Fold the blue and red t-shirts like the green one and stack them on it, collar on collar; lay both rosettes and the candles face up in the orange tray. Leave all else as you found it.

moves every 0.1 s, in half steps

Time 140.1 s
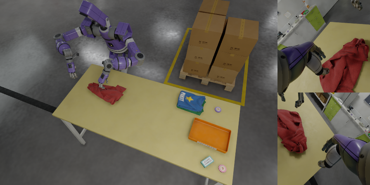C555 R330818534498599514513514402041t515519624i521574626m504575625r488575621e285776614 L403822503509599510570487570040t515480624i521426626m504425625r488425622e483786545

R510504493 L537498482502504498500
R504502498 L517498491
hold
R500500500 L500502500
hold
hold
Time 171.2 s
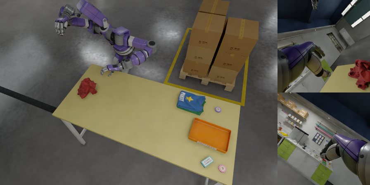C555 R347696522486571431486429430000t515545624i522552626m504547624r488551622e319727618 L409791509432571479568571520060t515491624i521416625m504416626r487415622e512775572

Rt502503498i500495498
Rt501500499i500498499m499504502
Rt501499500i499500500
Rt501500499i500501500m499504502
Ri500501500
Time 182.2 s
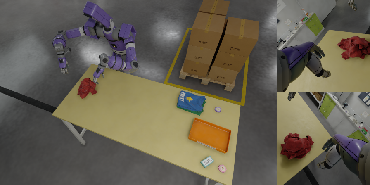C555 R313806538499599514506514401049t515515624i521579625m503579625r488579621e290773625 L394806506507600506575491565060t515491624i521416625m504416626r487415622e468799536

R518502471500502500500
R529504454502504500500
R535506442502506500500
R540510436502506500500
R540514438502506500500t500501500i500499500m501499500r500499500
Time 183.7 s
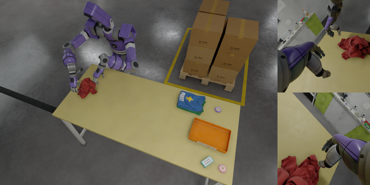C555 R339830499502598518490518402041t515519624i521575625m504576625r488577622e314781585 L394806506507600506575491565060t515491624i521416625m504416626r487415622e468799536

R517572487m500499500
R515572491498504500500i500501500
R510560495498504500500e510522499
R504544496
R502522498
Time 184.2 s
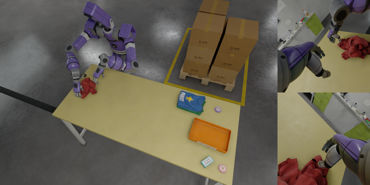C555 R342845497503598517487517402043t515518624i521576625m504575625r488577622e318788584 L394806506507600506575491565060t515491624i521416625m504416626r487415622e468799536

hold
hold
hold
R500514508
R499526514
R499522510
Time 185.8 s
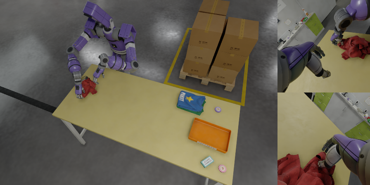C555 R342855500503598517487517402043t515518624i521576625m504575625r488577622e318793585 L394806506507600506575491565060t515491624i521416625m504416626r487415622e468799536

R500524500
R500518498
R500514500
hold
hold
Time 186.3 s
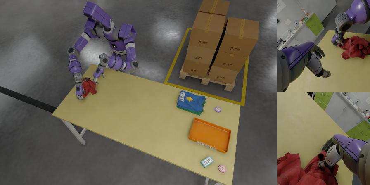C555 R342859499502598517487517402043t515518624i521576625m504575625r488577622e320795585 L394806506507600506575491565060t515491624i521416625m504416626r487415622e468799536

R500500500
Rt500501500i500499500r500495500
Rt501511498i500494499m500497499r500493500
Rt501520496i499489498m500494499
Rt502524494i499487497m500493498r500497500
Rt502521493i500487497m500492498r500497500
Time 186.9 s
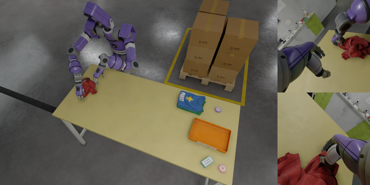C555 R342859499502598517487517402011t517539620i520563623m504569624r488569622e320795585 L394806506507600506575491565060t515491624i521416625m504416626r487415622e468799536

Rt501511497m500494499r500495500
Rt500504500i500495500m500495500r500495500
Rt499500502i500498501r500495500
Rt500503500i500495499m500496500r500495500
Rt499501500i500496499r500495500
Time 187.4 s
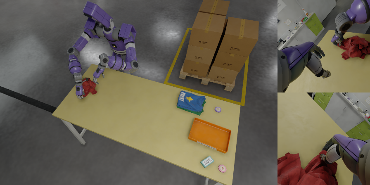C555 R342859499502599517487517402002t517544620i521559624m504562623r488562622e320795585 L394806506507600506575491565060t515491624i521416625m504416626r487415622e468799536

Rt500503499i500495499m500496500r500496500
Rr500497500
Rt501511496i499491497m500495499
Rt501515494i499488496m500494498r500498500
Rt502518492i499486495m500493498
Rt502519491i499484494m500492497r500498500
Rr500498500
Rt502520490i500483493m501492497r500498500
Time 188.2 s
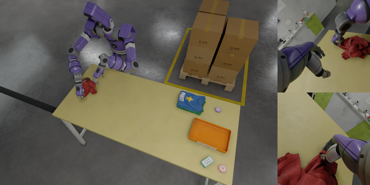C555 R342859499502599517487517402000t516544621i520559625m503558624r488556622e320795585 L394806506507600506575491565060t515491624i521416625m504416626r487415622e468799536

Rm501492497r500498500
Ri499482493
Rt501521490
Rm501491497
Rr500499500
Ri500481492
Rt503522489m500490496r500498500
hold
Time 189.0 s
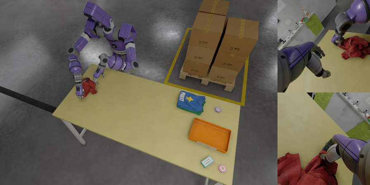C555 R342859499502599517487517402000t517544621i521559625m504557625r488553622e320795585 L394806506507600506575491565060t515491624i521416625m504416626r487415622e468799536

hold
Ri498481492
L498502500
R498496498i499480492 L496510502498498502500
R498490496498500502500 L492522502498498504500t500501500
R496482494494500502500t502523488 L486536503496496506500
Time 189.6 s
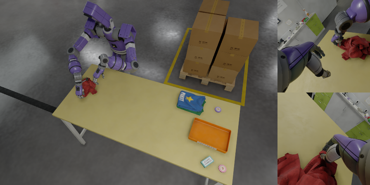C555 R342858499502599516487517402000t517544622i521558625m504556625r488552622e319795585 L393809506505600505575493566060t515491624i521416625m504416626r487415622e468801536

R494480494492500502500r500499500 L480544503496494506500i500499500m500499500r500499500
R492478494492502502500m501491496 L476548505494494506500
R494480494494500500500 L476546505494494506500
R492480492494500500500 L476548505496494504500
R490482491494500500500 L476548503498494502500
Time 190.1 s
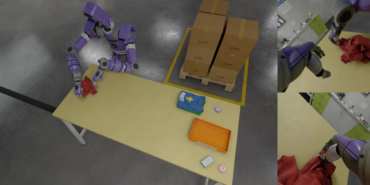C555 R340853497501599510486510401000t517544622i521558625m504556625r488551622e317794587 L387820507501600500571499570061t515491624i521415625m504415626r487414622e468808540

R488482493494500502500 L474548502
R486484495496498502500 L474544504500496500500
R482484497496498502500 L474544504500494500500
R474486498494498500500e483488511 L474544504500494500500
R470486500494496500500 L472544504500494502500
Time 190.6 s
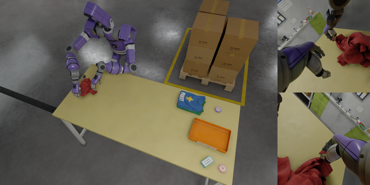C555 R336849496500600505487505401000t517544622i521558625m504556625r488551622e314792588 L380832508500600500568499573061t515491624i521415625m504415626r487414622e463814543

R466486502496496500500 L470544506500494500500
R464488504496496500500 L470544506498496500500
R458488504496494500500 L470544506498496500500
R456490505496494500500 L470542506500494500500
R456488505496494502500 L470538506
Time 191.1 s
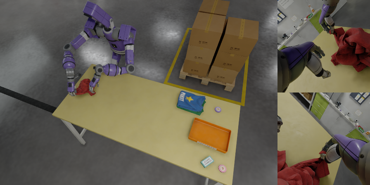C555 R326845496501600501492501400000t517544622i521558625m504556625r488551622e310790593 L372844509500600500564500576061t515491624i521415625m504415626r487414622e457819547

R462492506498496502500 L474532504500496502500
R476494505498496500500 L484522503
R486498503 L492512504
R496500502
L500500500
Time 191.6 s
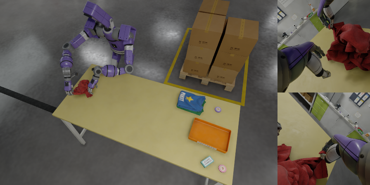C555 R320844497500600500495500400000t518544622i521558625m504556625r488551622e307790595 L368849510500600500563500578061t515491624i521415625m504415626r487414622e454821549

hold
hold
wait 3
L496500494500504500500m500501500
L491500487500512500500r500502500
L483500481500520500500t500495500i500503500m500502500
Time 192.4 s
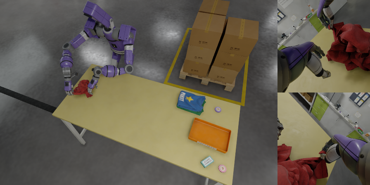C555 R320844497500600500495500400000t518544622i521558625m504556625r488551622e307790595 L367849509500600500566500575061t515491624i521415625m504415626r487415622e454820548

L477502479500524500500t500498500i500502500m500502500
L475502479500526500500t500496500i500503500r500502500
L475504481500528500500t501490499i499506500m500504499r500502500
L477504483500528500500t500499500i500501500m500501500
L477508487500528502500t500494500i500504500m500503500r500502500
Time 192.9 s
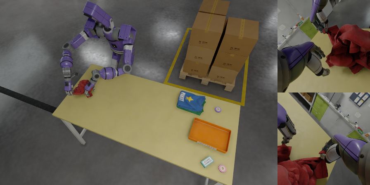C555 R320844497500600500495500400000t518544622i521558625m504556625r488551622e307790595 L361850504501600501582499557048t515483624i521421625m504419625r487418622e449816545

L477514491498526502500t500504500i500499500m500501500
L478524495500522500500t500503500
L484524497500516500500
L488520499500512500500
hold
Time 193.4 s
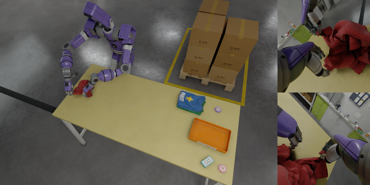C555 R320844497500600500495500400000t518544622i521558625m504556625r488551622e307790595 L356855502500600500591500542052t515487624i521420625m504420625r487419622e445814544

hold
L500500500
hold
hold
L500504500
L500508500
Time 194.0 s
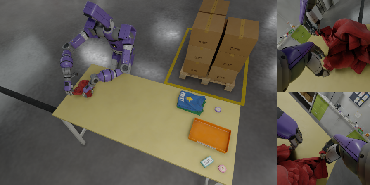C555 R320844497500600500495500400000t518544622i521558625m504556625r488551622e307790595 L356856502500600500591500541052t515487624i521420625m504420625r487419622e445814544

L500514500
L500516500
L500518500
L500518500
L500516502
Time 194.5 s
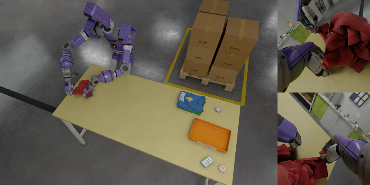C555 R320844497500600500495500400000t518544622i521558625m504556625r488551622e307790595 L356860502500600500591500541052t515487624i521420625m504420625r487419622e444816545

L500510502
L500506500
Lm500499500
hold
Lt500497500i500503500m500502501r500503500
Lt500492499i500504499m500502500r500506500
Lt501484498i500509499m500504500r500506500
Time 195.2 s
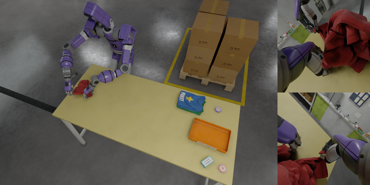C555 R320844497500600500495500400000t518544622i521558625m504556625r488551622e307790595 L356861502500600500591500541044t515481624i521423625m504422625r488423622e444816546

Lt501481497i500511499m500506499r500505500
Li500509499m500506499r500505500
Lt500494499m500506500r500506500
Lt500500501r500505500
Lt499504502i500500501m500501501r500502500
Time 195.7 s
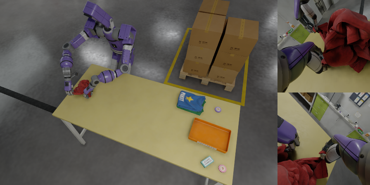C555 R320844497500600500495500400000t518544622i521558625m504556625r488551622e307790595 L356861502500600500591500541020t516467622i521433624m504430624r488431622e444816546

Lt499510502i500497501m500500501r500499500
Li500497501r500498500
Lt500503501i500500501m500501501r500501500
Lt500497500i500501500m500499500r500504500
Lt501487498i500505499m500502500
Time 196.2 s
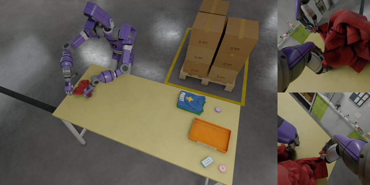C555 R320844497500600500495500400000t518544622i521558625m504556625r488551622e307790595 L356861502500600500591500541026t515473624i521432625m504430625r488433622e444816546

Lt502480494i500510497m500505498r500503500
Lt502479493i500512497m500507499r500502500
Lt502482493i500511497m500507499r500503500
Lt501485494i499510497m500505499r500503500
Lt501484493i499512496m500505498r500503500
Lt502483492i499513496m500506498r500503500
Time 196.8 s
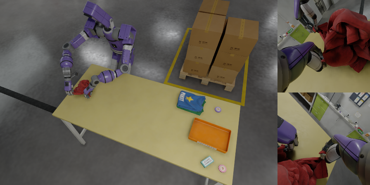C555 R320844497500600500495500400000t518544622i521558625m504556625r488551622e307790595 L356861502500600500591500541003t516457621i520439624m504438623r488439622e444816546

Lt502482491i500514495
Lt502481491i500515495m500506499r500502500
Lr500502500
Lt502480491i499516495m500506498
Lt502480490m501507497r500502500
Lt502479490i500517494m501507498r500502500
hold
Lt502478489
Li498518494m500507497r500501500
hold
Lm500508497r500501500
Lt502477489i500518493r500501500
Lr500501500
Lt502476488i500519493m500508497r500501500
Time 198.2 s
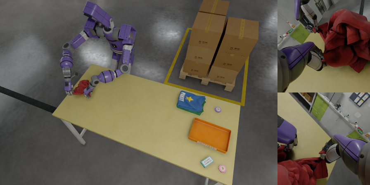C555 R320844497500600500495500400000t518544622i521558625m504556625r488551622e307790595 L356861502500600500591500541002t517457622i522440625m504441625r488445622e444816546

Lr500501500
L500500500
R500496500 L502490498500498500500t501475487i497519492r500501500
R500492500 L506476492500496500500m501508496e509488488
R500488500 L511460487500494500500
R500484500 L515450485500492500500
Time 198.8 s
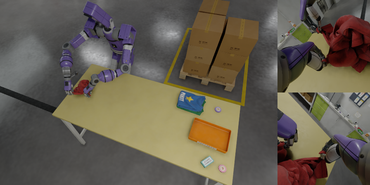C555 R320842497500600500495500400000t518544622i521558625m504556625r488551622e307789595 L358855501500600500590500544001t516457622i520440626m504442624r488446622e446814544

R500480500 L519448483500490502500
R500476500498500500500 L523450479500488502500
R502476502496500500500 L527454478498486502500
R504474502494502500500 L529456478498486504500
R504474504494502502500 L531458478496486506500t503475488
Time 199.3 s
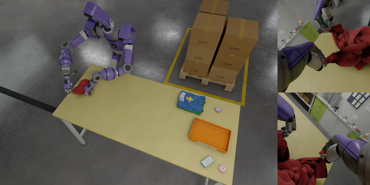C555 R321836498500600497494497400000t518544622i521558625m504556625r488551622e306787596 L364843495497600499584503554001t516457622i520440626m504442624r488446622e451811541

R506472502492502502500e487486511 L533460478496486506500
R506470502492502500500 L535460478496486508500
R506468504492502500500 L535462478496488508500t503475487i500520492
R506468504492502500500 L535462478494488508500
R506468504490502501500 L535460478494488506500m500509497
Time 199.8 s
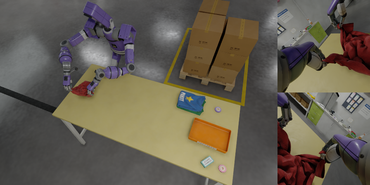C555 R322828498499599489492489401000t517544622i521558625m504556625r488551622e303785599 L373832489491599493577512563001t516457622i520439626m504441625r488446622e459810540

R506468504490502501500 L533460480494488506500
R506468504490500501500 L533458480494488506500r500501500
R506466504492500500500i498480492 L533458482496488506500m501509496
R508464502492502500500 L531456484496490506500i500521492
R508462502492502502500 L531454484494490506500
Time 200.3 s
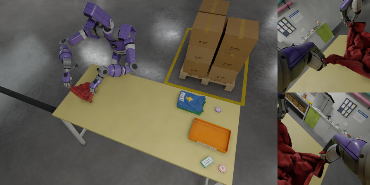C555 R324819499498598481491481402000t516544622i518558626m504556625r488551622e300783602 L382821484487598487569519570001t515457622i520439626m503441625r488447622e465808539

R508462502494502502500t503524488 L531454484494490506500t504475487e524482495
R508462502494502500500 L529454486494492506500t504474487
R508460502492502500500 L529454486494492506500
R508458502492502502500i502479491m500491495 L529454486496492506500
R508456502492502502500 L529454486496492506500m501510496r500501500
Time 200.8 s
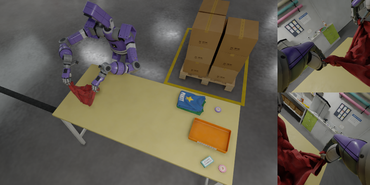C555 R326808499497597474490474404000t517544622i520559626m504556625r488551622e299780603 L389808480483597480562526574001t515457622i520439626m503441625r488447622e471804538

R510454501492500502500r500499500 L529452486494492504500
R510454501492500500500e496480502 L529452486494492504500i500522491
R510454501492502500500 L527452488494492506500m501510495
R510456503494502502500 L525456489494494506500
R510464503494502502500 L521464491494496504500
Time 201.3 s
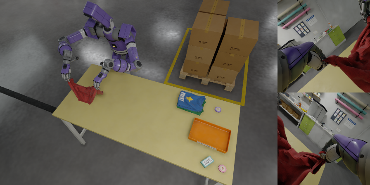C555 R328796499496594468489467406000t518545622i521559626m504554624r488550622e299776603 L396796476480594474556533576001t516457622i521440626m504441626r488448622e475800537

R506476500 L514476495
R502488500498500500500 L506486496498498500500
hold
R500500500
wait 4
L502500500
